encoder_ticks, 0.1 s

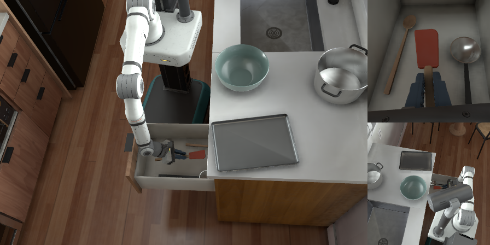R joints -12 89 82 72 48 14, 487 249 120, -26 67 -69, 94 34 -2, 12. Torso joints 570. Camera 1113 600 1696, -45 -22 -87, -26 96 -11
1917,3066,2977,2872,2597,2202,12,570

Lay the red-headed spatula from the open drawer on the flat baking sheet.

1932,2987,3051,2873,2629,2195,0,570
